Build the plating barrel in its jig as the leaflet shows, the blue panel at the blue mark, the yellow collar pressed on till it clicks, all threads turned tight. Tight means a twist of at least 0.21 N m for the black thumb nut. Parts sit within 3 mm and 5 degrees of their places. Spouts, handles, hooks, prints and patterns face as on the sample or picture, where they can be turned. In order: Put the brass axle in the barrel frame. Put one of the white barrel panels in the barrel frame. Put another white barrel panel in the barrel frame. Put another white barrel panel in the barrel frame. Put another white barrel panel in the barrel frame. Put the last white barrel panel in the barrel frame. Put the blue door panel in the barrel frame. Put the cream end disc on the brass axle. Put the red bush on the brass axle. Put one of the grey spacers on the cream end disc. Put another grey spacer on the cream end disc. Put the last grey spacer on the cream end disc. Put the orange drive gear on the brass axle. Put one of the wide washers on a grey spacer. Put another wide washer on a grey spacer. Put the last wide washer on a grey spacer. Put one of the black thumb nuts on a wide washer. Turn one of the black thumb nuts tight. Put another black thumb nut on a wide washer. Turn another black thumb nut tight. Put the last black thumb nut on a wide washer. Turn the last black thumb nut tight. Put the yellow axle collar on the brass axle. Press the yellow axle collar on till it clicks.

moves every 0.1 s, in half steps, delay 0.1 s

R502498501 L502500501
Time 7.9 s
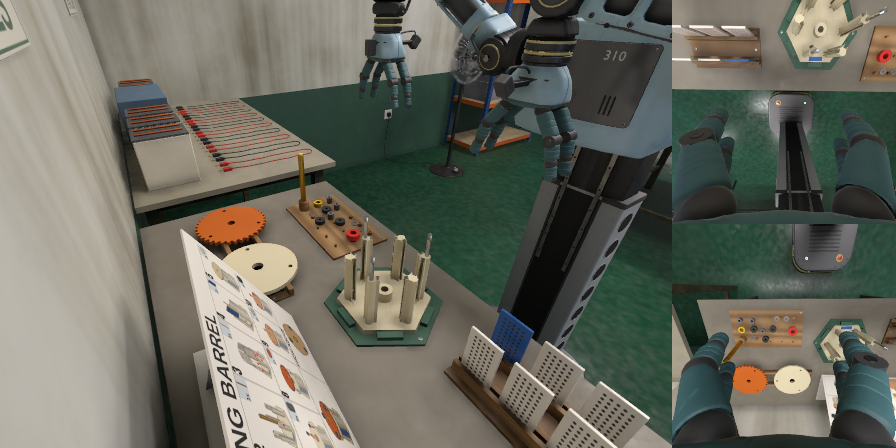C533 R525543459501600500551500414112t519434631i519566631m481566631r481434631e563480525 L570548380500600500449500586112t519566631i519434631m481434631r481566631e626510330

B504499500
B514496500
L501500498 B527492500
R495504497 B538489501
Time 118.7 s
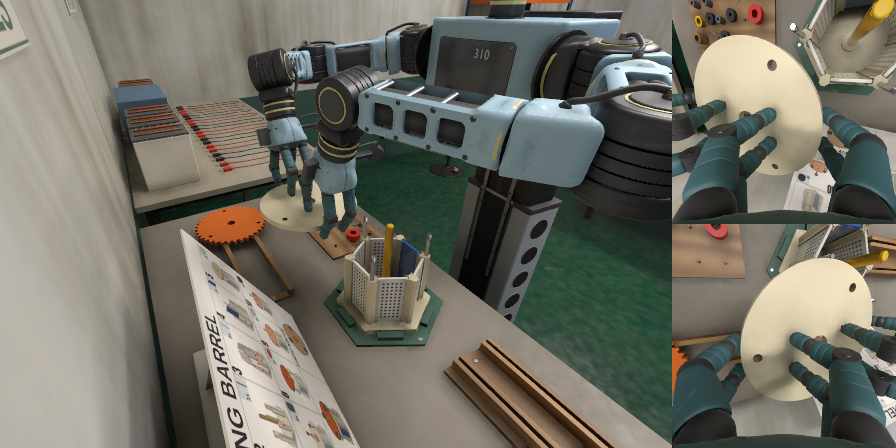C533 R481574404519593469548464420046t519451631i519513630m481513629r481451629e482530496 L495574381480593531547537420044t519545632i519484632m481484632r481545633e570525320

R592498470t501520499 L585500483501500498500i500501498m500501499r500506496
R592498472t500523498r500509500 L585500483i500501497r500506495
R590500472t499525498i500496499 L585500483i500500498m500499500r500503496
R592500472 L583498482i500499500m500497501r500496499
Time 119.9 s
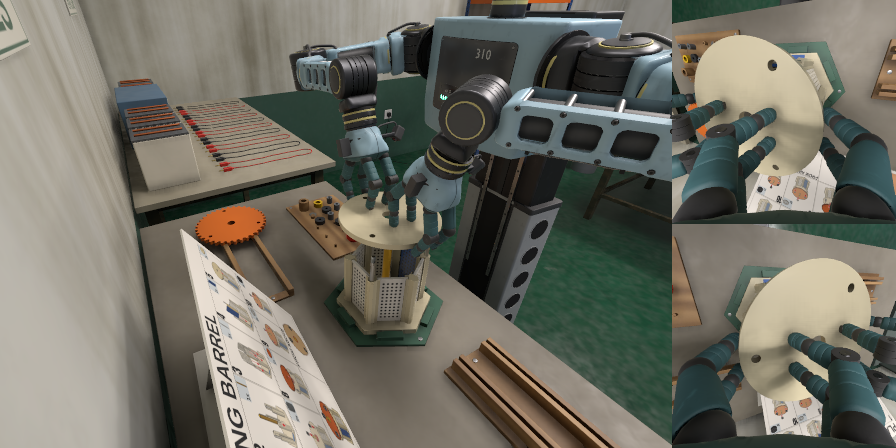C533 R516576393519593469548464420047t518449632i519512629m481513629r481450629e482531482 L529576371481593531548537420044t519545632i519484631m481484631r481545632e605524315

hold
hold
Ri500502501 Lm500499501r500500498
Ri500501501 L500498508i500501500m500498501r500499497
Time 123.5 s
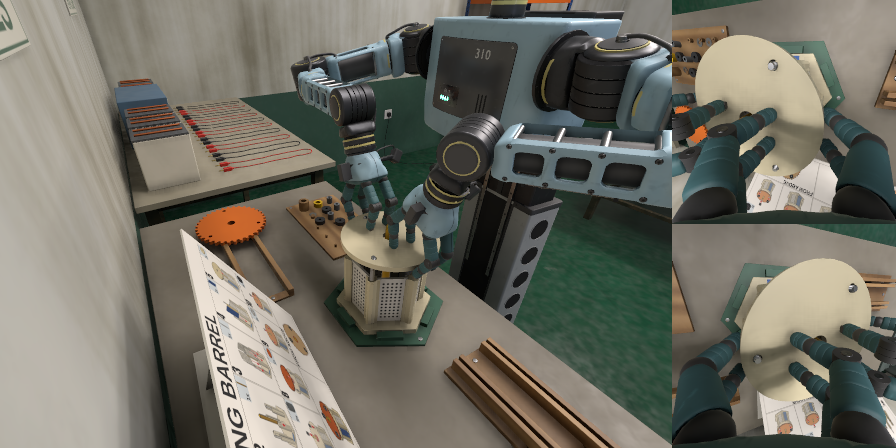C533 R516589393520593469549463421047t518451632i519514630m481513629r481451629e483538483 L529588371481593531549537421045t519546632i519485632m481479633r481547629e605527315

R506536500 L500538508e484506500
R507532498 L500532506
R507526498 L500526506m500512496r500497503
R507518498 L498518508i500501501r500495504
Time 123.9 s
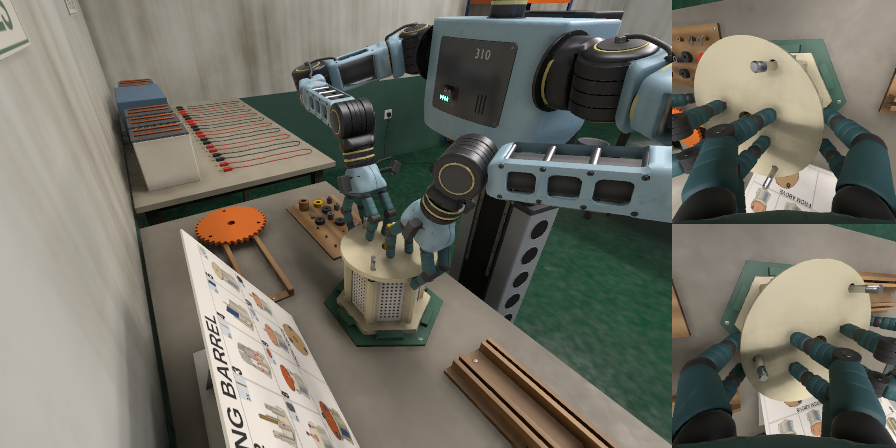C533 R516595393520593469549464421047t518451632i519514630m481513629r481451629e484540483 L529594371481593531549536421045t519545632i519484631m481476634r481546630e604528315

Lr500492504
L498502508m500503499r500490503
Li500501501m500498500r500488501
Lm500495501r500489499
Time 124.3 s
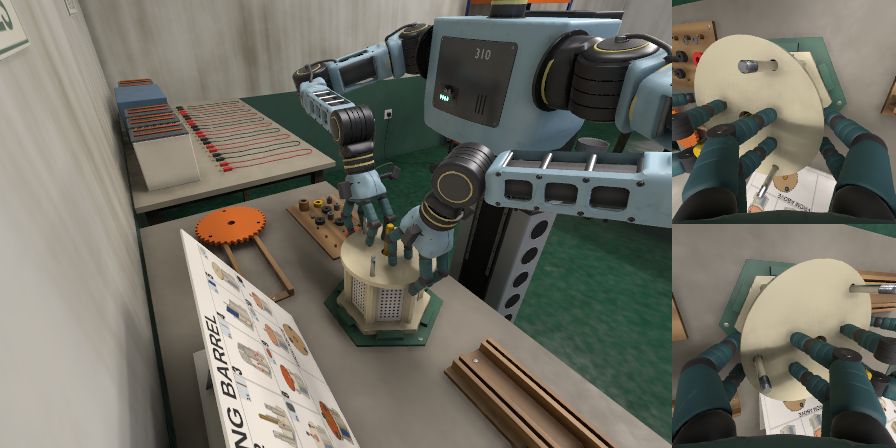C533 R516597393520593469549463421047t518451632i519514630m481513629r481451629e484541484 L529596371481593531549536421045t519545632i519484631m481484631r481546633e603528315

Li500500499m500496501r500500497
R504498499 L500500506r500505496
R500498506 L504500499i500501499r500505496
R494498517 L511498490r500502496
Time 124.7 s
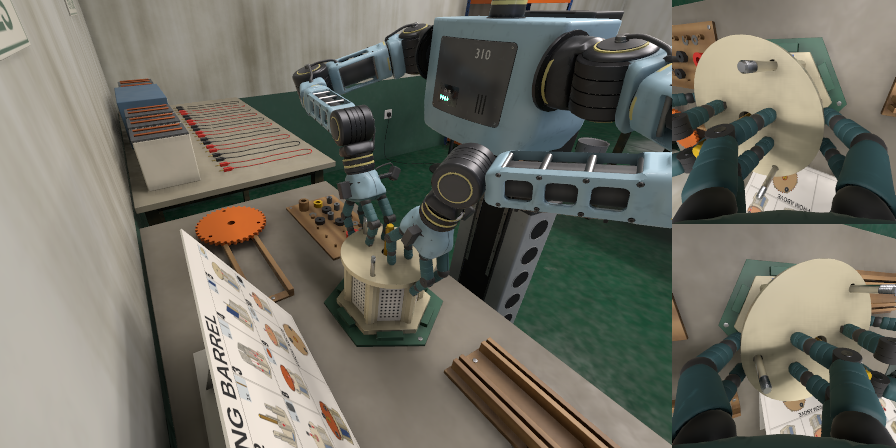C533 R516597393520593469549463421047t518452632i519515631m481513629r481452629e484541484 L529596371481593531549537421045t519545632i519484631m481480632r481549630e603528315

R489498526i500497499 L516498479i500502500m500502499r500497500
R484494529 L519492476i500504500m500503499r500495502
R488478524t500503500 L515476481
R492458516 L509458490i500500501
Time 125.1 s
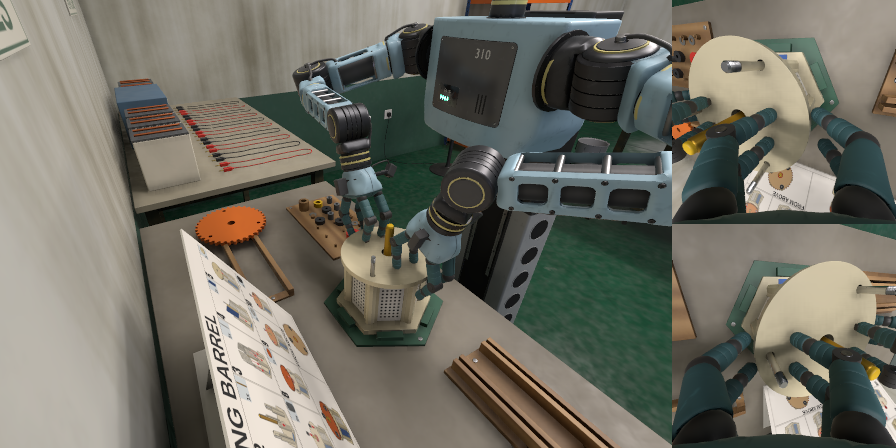C533 R513595397520593469549463421038t518459633i519513630m481513629r481464629e483540488 L532594367481593531549537421032t519534632i519487631m481482631r481545630e608527315

R498442508 L505442497i500499500
R501436504 L502436501i500498500
R501444502 L501444502
R501456502 L501456502
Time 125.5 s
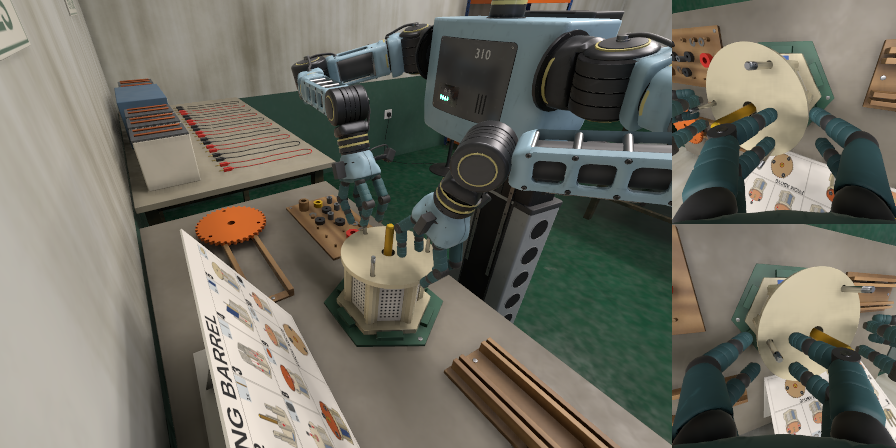C533 R513586398519593469549463421037t518459632i519513630m481513629r481465629e482536489 L532586366481593531549536421033t519534632i519485631m481482631r481545631e611525315

R501474502 L501474502
hold
hold
hold
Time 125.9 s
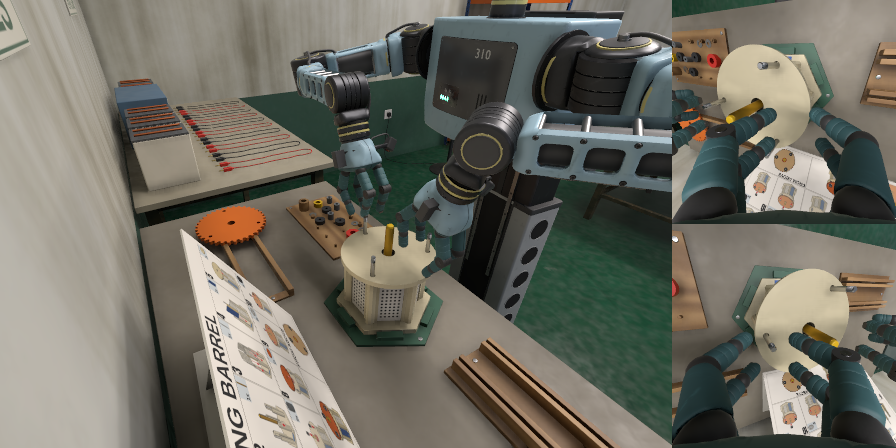C533 R513583398520593469549463421037t518459632i519513630m481513629r481465629e482535488 L532583366481593531549536421033t519534632i519485631m481482631r481545631e611524315

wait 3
R499500504 L499498504
hold
hold
L499498504
hold
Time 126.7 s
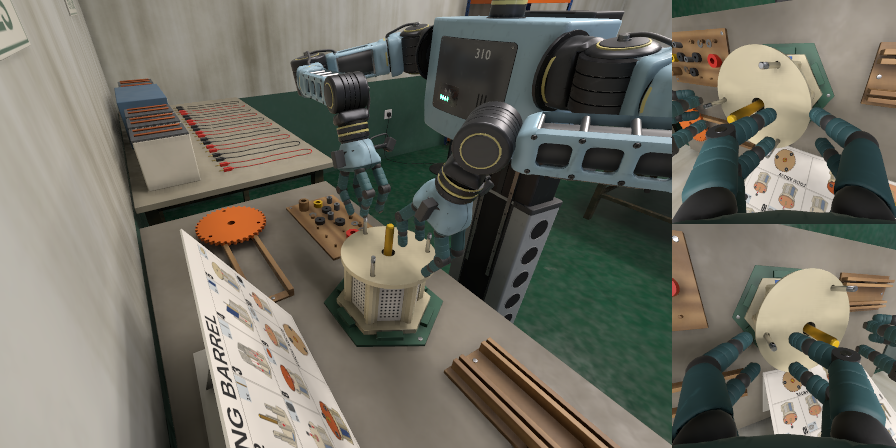C533 R513583398520593469549463421037t518459632i519513630m481513629r481465629e482535489 L532582367481593531549536421033t519534632i519485631m481482631r481545631e610524315

hold
hold
R502480507502498501500t500508498i500512501m500512502r500511502 L507484496496510501500t499507499i500474500m500476500r500497500
R500464515503494503500 L514468487491524504500t499519499i500462500m500464500r500509500
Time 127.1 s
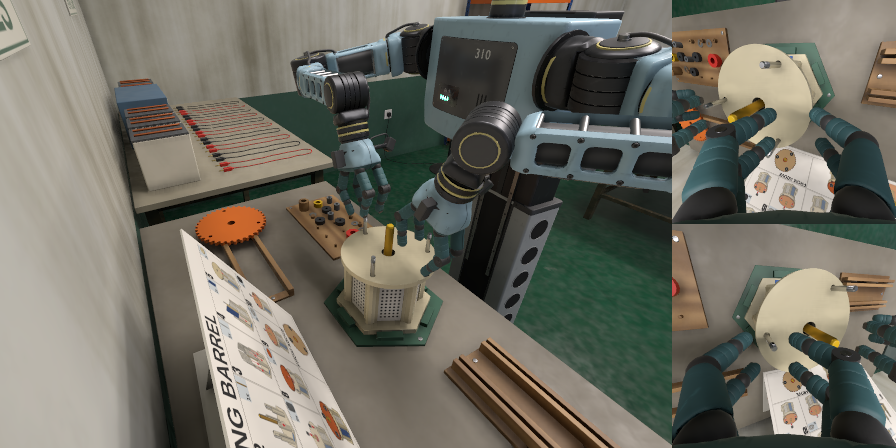C533 R513582398520593469549464421037t518461632i519514630m481514629r481467629e482535489 L532582367481593531549536420038t519535632i519481631m481479632r481544631e610524315

R497466545512486509500t500510499r500504502 L532460463481552511500t500530499i500454499m500456499r500521500
R492486579519476513500t500510500r500503501 L552462443473578518500t500523500i500467499m500468499r500521500
R490520603522472518500t500504500i500495499m500495499r500505499 L567472424466598526500t500515499
R489552615524470519500t500513496i500477492m500477492r500524492 L575480416467606533500m500492499
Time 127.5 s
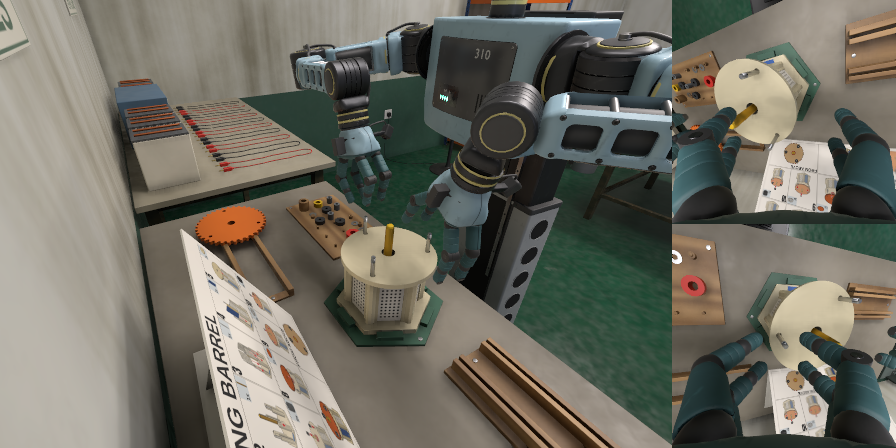C533 R512579408517596479559473424035t518473631i519523631m481523631r481474631e481531493 L539576358483595525513527405111t519564631i519436632m481436632r481564631e620521318

R487578614522472520500t500504499i500495499m500495499r500506499 L578488415472610538500t500502500r500502500e627488562
R487592612520474518500t500501501i500507502m500507502r500496502 L580494413477610542500
R489600605518476517500 L582506422485606542500
R491606597516478517500 L581520434491598541500
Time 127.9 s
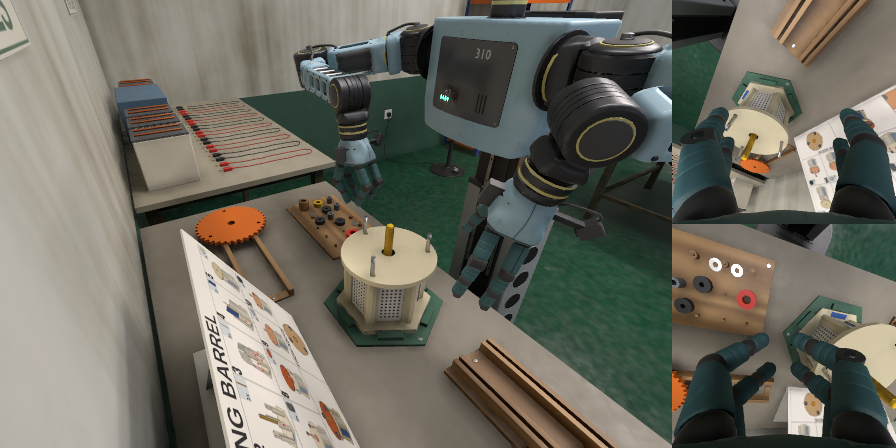C533 R509593426508599492572488432028t518476631i519520631m481520630r481479631e483534504 L551575344476594525449510414112t519566631i519434631m481434631r481566631e641519329

R493610583514480516500e515526539 L562534460496570530500
R496610565511484513500r500499500e512526524 L538538481497542518500
R498594541508490508500e508526508 L517530496
R498572522505494505500
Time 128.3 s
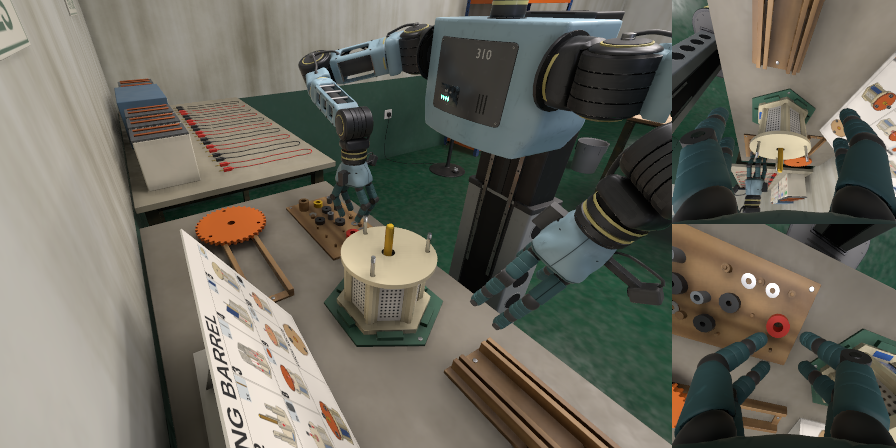C533 R508611438501600499579498439033t518475631i519524631m481524631r481476631e486538510 L559580338472590532424500435112t519566631i519434631m481434631r481566631e648519336

R500542508
hold
hold
R501500502
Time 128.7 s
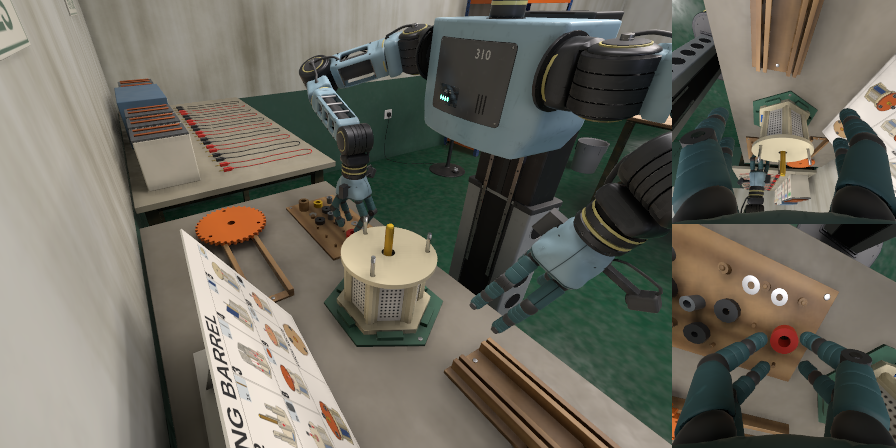C533 R508617439500600500580500440033t518475631i519524631m481524631r481476631e486540509 L559581338472591532424500435112t519566631i519434631m481434631r481566631e649519337

hold
hold
R501514502
R501530502
R503542503
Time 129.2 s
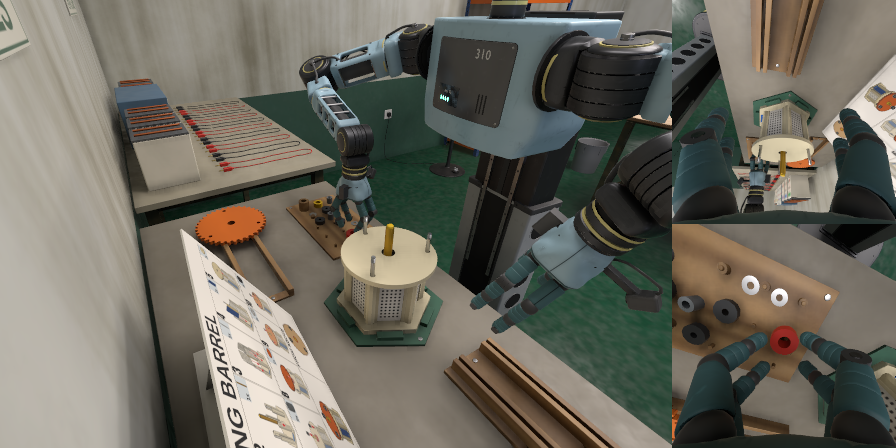C533 R508619439500600500580500440033t518475631i519524631m481524631r481476631e486541509 L559581338472591532424500435112t519566631i519434631m481434631r481566631e649519337

R501542502
R501528502
hold
R501504502
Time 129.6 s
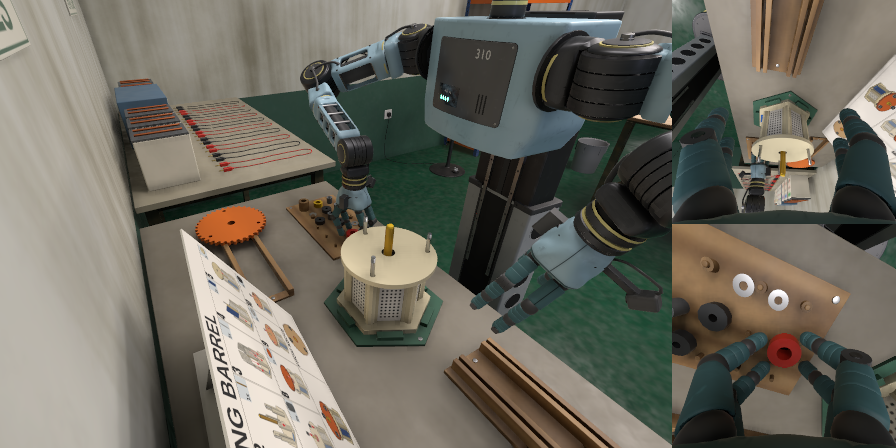C533 R508624439500600500580500440033t518475631i519524631m481524631r481476631e487544508 L559581338472591532424500435112t519566631i519434631m481434631r481566631e649519337

hold
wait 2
R501498502500502500500t500511500i500494500m500494500r500506500
hold
Rt500506500i500494500m500494500
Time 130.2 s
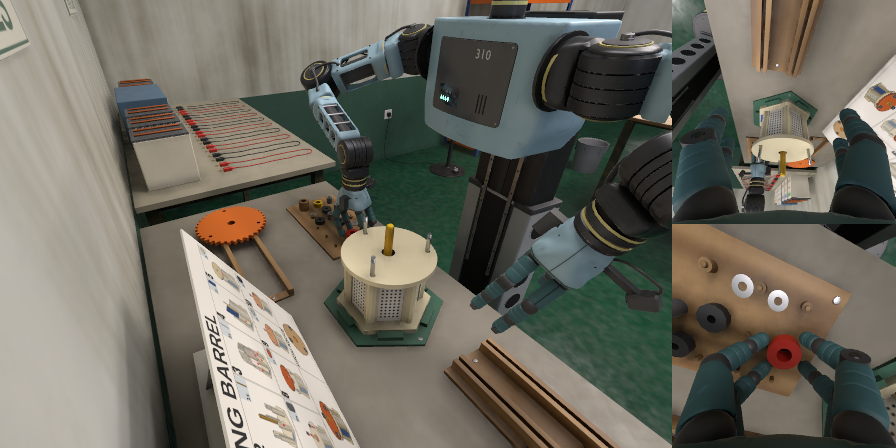C533 R508624439500600500580500439022t518483631i519521631m481521631r481479631e487544508 L559581338472591532424500435112t519566631i519434631m481434631r481566631e649519337

Rt500503500i500494500m500494500r500506500
Rt500504499i500495499m500495499r500504499
R500498500t500511496i500486495m500487495r500513495
R500482500t500516493i500479490m500479490r500521490
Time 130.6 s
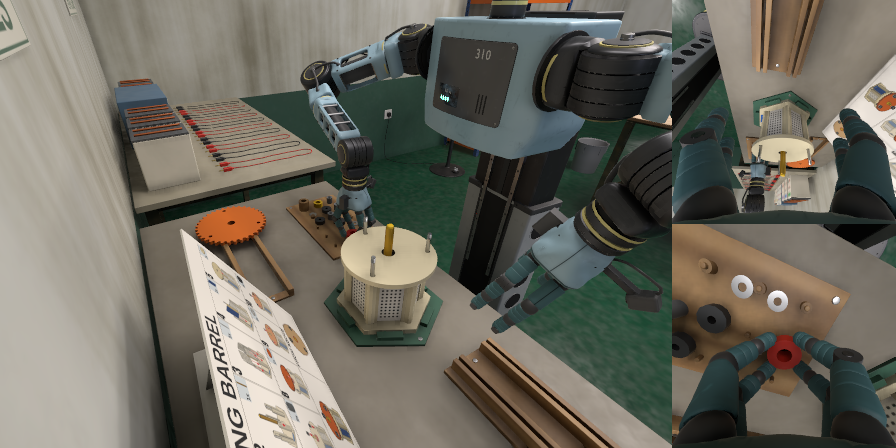C533 R508624439500600500579500439014t518486631i519516631m481517631r481484631e487544508 L559581338472591532424500435112t519566631i519434631m481434631r481566631e649519337

R500460500500498500500t500514494
R503426495t500510495i500483492m500484493r500516493
R506400485t499509496i500484493e486458492
R511384464500496500500i500485493e479452470
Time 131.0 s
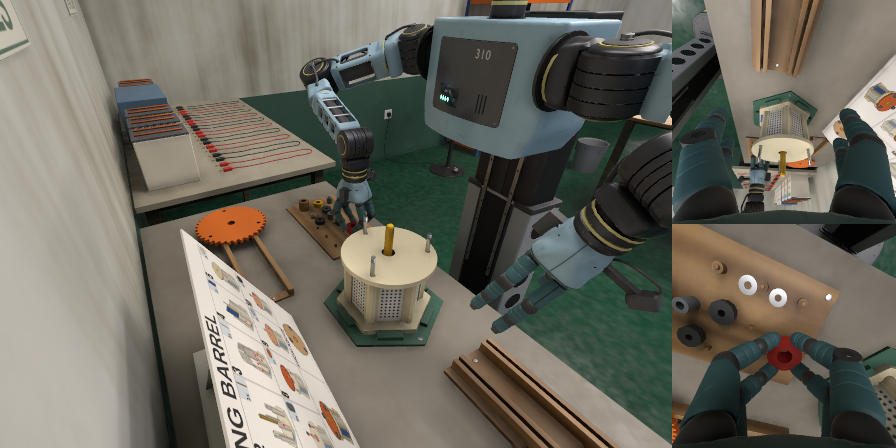C533 R509614438500600500580500440009t519489629i519514630m481515630r481486630e486540508 L559581338472591532424500435112t519566631i519434631m481434631r481566631e649519337

R517382442i500484493m500484493r500516493
R522388423500494500500i500483492m500483493r500517493
R525394411500494500500
R527400402500492500500
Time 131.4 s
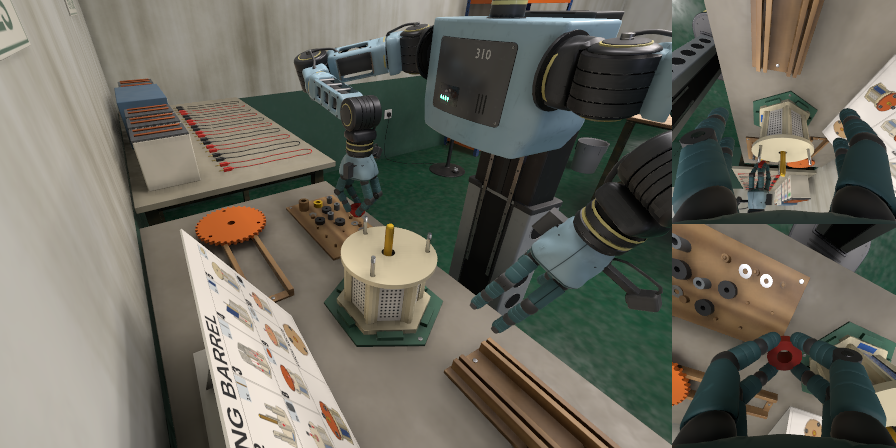C533 R511596427500600500581500442009t519489630i519514630m481515630r481486630e482533497 L559581338472591532424500435112t519566631i519434631m481434631r481566631e649519336

R528404398500492500500
R529408396500492500500
R529410394500494500500
R529410394498494499500
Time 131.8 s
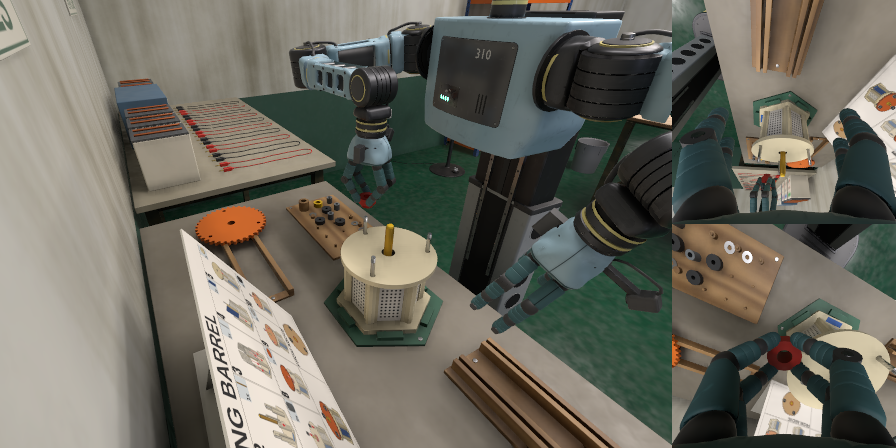C533 R515580409500600501584501446009t519489630i519514630m481515630r481486630e482528478 L559581338472591532424500435112t519566631i519434631m481434631r481566631e649519336

R529410394498494499500
R530416392498492499500
R529430394
R524478413498494499500
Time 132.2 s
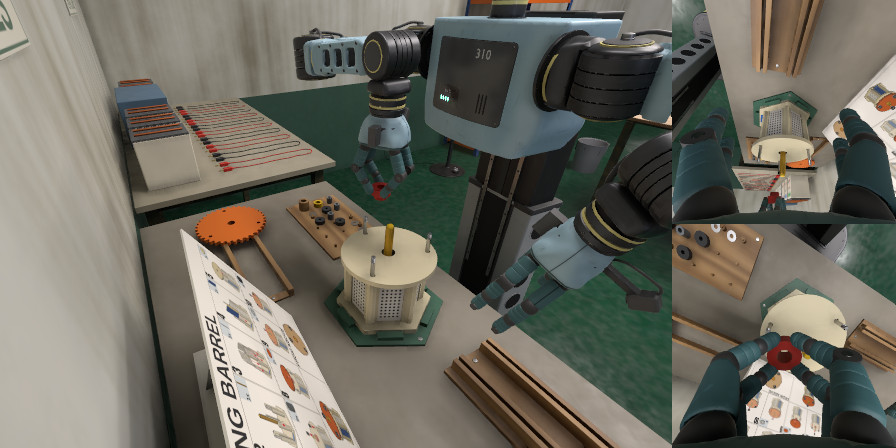C533 R520566391501600501586500449009t519489630i519514630m481515630r481486630e488520459 L559581338472591532424500435112t519566631i519434631m481434631r481566631e649519337

R518530439498496501500
R509560467
R503560488
R500540500
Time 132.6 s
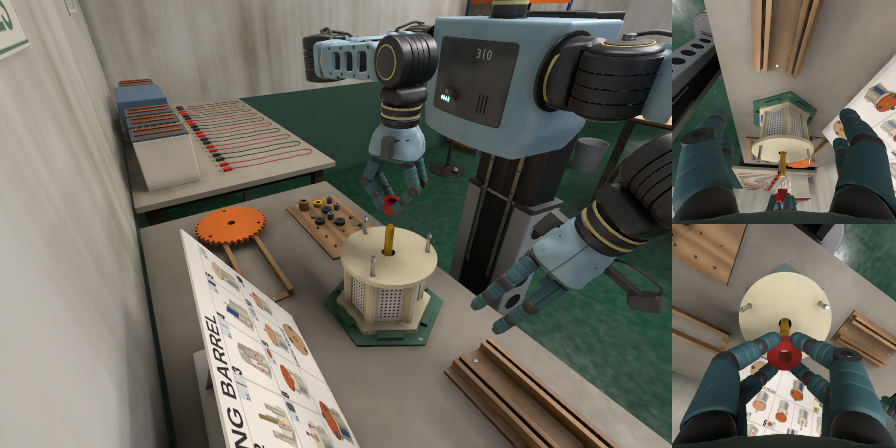C533 R522572382500600501587500450009t519489630i519514630m481515630r481486630e492522452 L559581338472591532424500435112t519566631i519434631m481434631r481566631e649519336

hold
hold
hold
hold
hold
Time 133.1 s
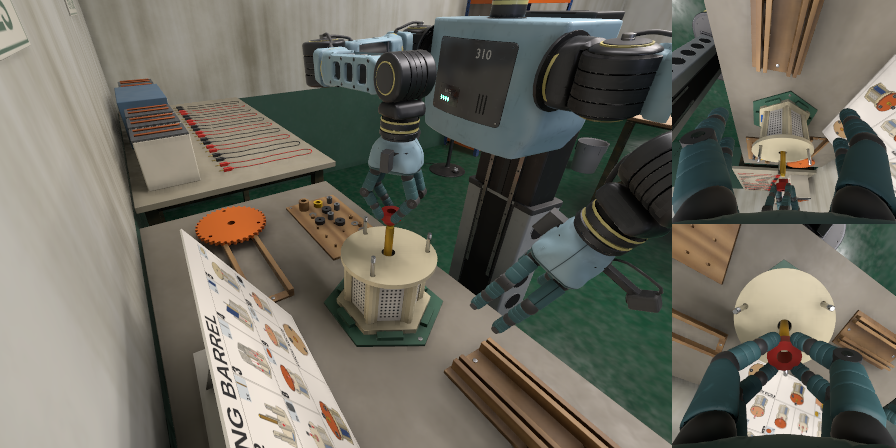C533 R522575382500600500587500450009t519489630i519514630m481515630r481486630e492524453 L559581338472591532424500435112t519566631i519434631m481434631r481566631e649519337

hold
R501504504498500499500i501484492m501483492r501517492
R502510507i501484492m501483492r501517492
R502514507i501484492m501483492r501517492
R500516506498500499500t499510496i501483492m501483492r501518492
R501516504i501482492m501482492r501519491
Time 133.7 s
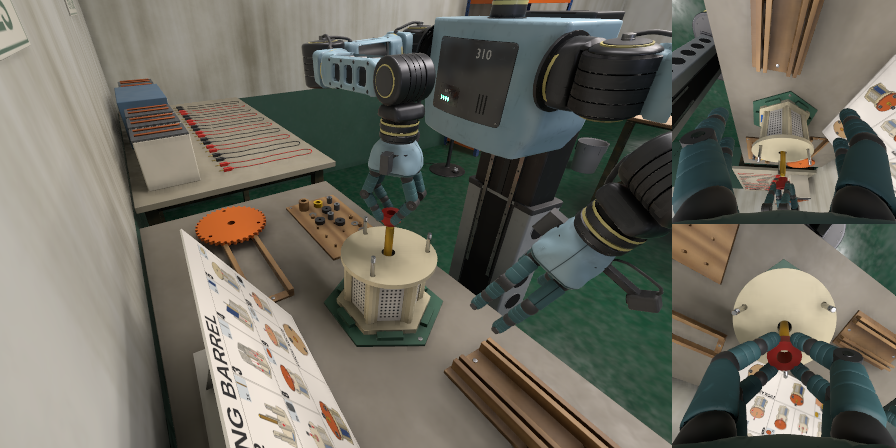C533 R522576383500600500587500450009t519489630i519514630m481514630r481486630e492525453 L559581338472591532424500435112t519566631i519434631m481434631r481566631e649519337

R501516502t499511495i501482492m501482491r501519491
Ri501482492m501482492r501518491
R501506502i502482492m502482492r502518491
Ri502482492m502482492r502518491
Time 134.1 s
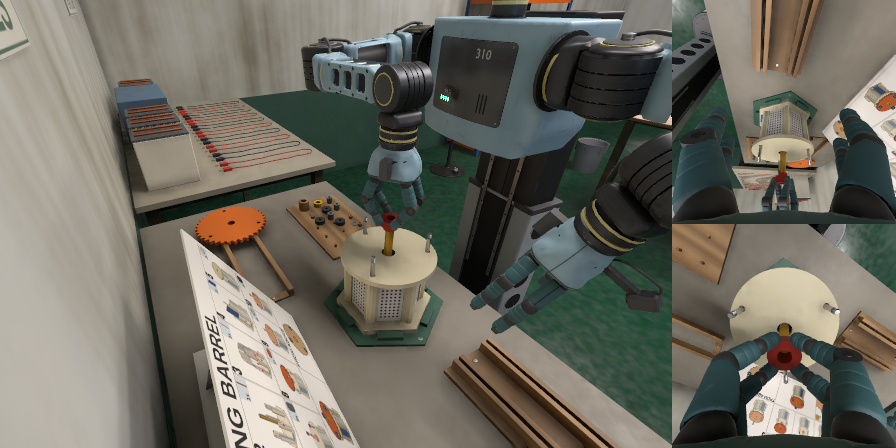C533 R522579383500600499587499450009t519489630i519514630m481514630r481486630e492526454 L559581338472591532424500435112t519566631i519434631m481434631r481566631e649519337

Ri502482492m502482491r502519491
Ri502481492m502481491r502519491
Rt498511495i502481491m502481491r502519491
R501506502i502481491m502481491r502519491
R501518502i502481491m502481491r502519491
R501534502i502481491m502481491r502519491
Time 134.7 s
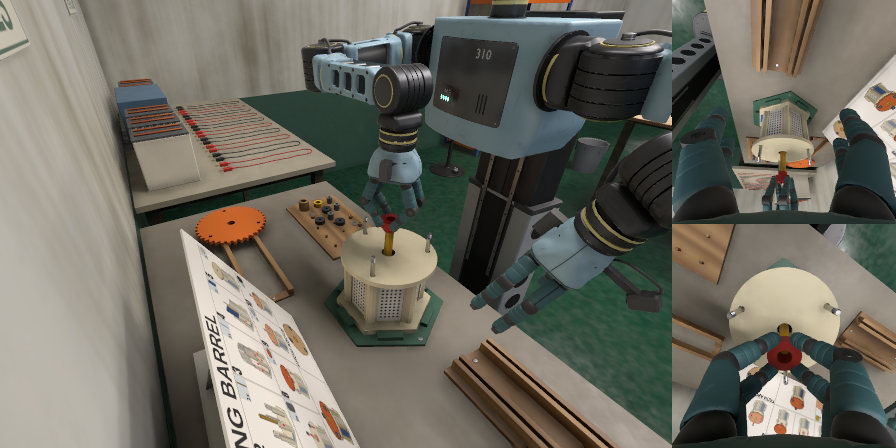C533 R522580383500600499587499450009t519489630i519514630m481514630r481486630e492526454 L559581338472591532424500435112t519566631i519434631m481434631r481566631e649519337

R501548502i502482491m502481491r502519491
R503556503i502482491m502481491r502519491
R503558505i502482491m502481491r502519491
R503550503i502482492m502481491r502519491
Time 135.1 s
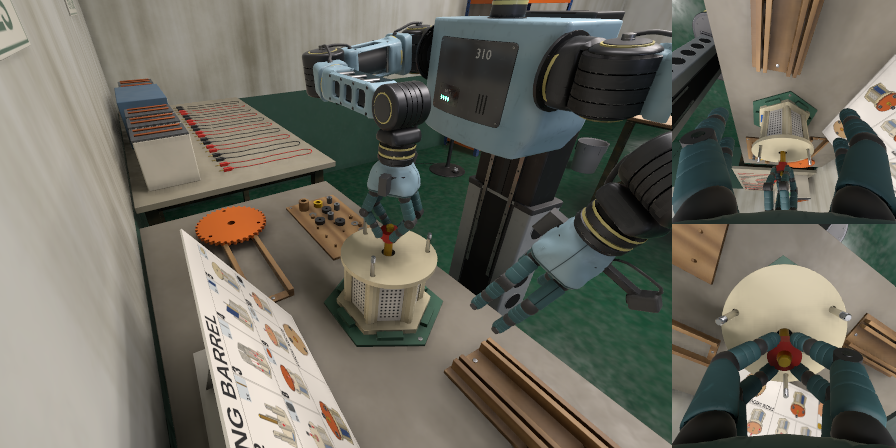C533 R522589383500600499587499450009t519489630i519514630m481514630r481486630e492530454 L559581338472591532424500435112t519566631i519434631m481434631r481566631e649519337

R501540504i502481492m502481491r502519491
R501526502i502481492m502481491r502519491
Ri502481491m502481491r502519491
Ri502481491m502481491r502519491
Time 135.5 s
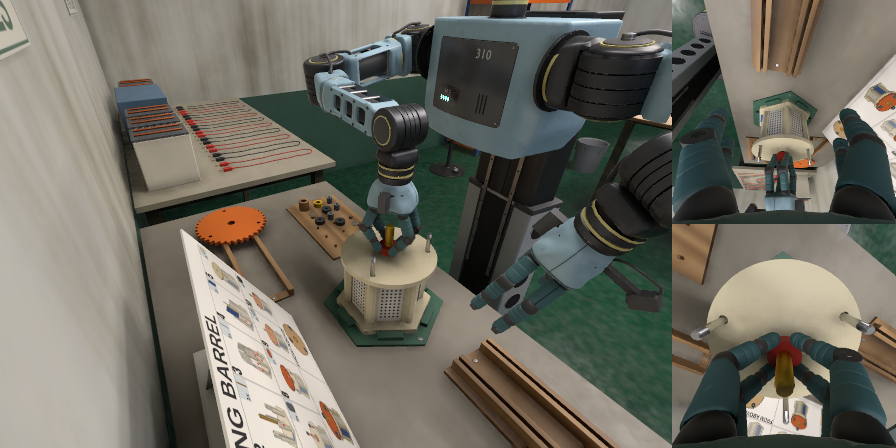C533 R522594383500600499587499450009t519489630i519514630m481514630r481486630e493533454 L559581338472591532424500435112t519566631i519434631m481434631r481566631e649519337

Ri502482491m502481491r502519491
Ri502482491m502481491r502519491
Ri502482492m502482492r502518492
Rt499508497i502486494m502486494r502514494
Rt500503499i501495498m501495498r501505498
Rt500499500i500501500m500501500r500499500
Rt500497500i500503500m500503500r500497500
Rt499495500i500505500m500505500r500495500
Rt499491500i500507500m500507500r500493500
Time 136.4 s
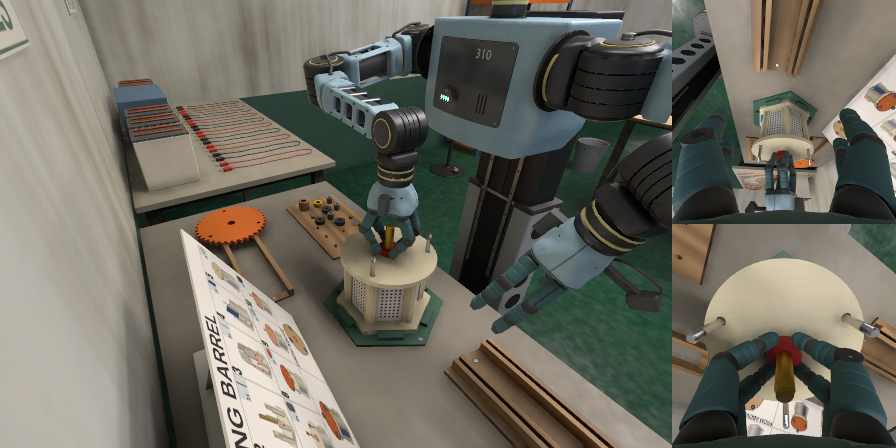C533 R522594383500600499587499450015t519486630i519517630m481518630r481483630e493533454 L559581338472591532424500435112t519566631i519434631m481434631r481566631e649519337

R501496502t499490501i500507501m500508501r500492501
R501482502t500493501i500503501m500504501r500496501
R499460502t500498501i500501501m500501501r500499501
R499426502m500499500
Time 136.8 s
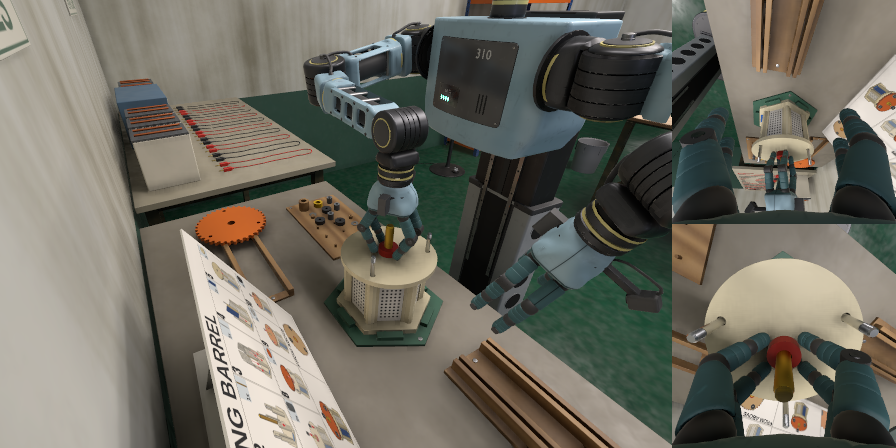C533 R522593383500600499587499450030t519477631i519523631m481524631r481477631e492532454 L559581338472591532424500435112t519566631i519434631m481434631r481566631e649519337

R500400508
R495392526500506500500m500499500
R487406550500512500500
R478446585500520500500
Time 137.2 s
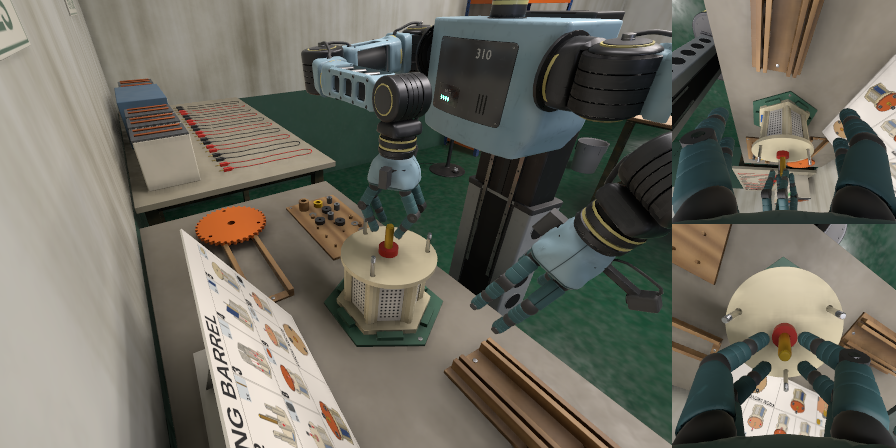C533 R522578385500600499586499449029t519477631i519522631m481523631r481477631e490524456 L559581338472591532424500435112t519566631i519434631m481434631r481566631e649519337

R469490612500524500500
R465524627502526499500
R464542633502528499500
R465548634502530499500
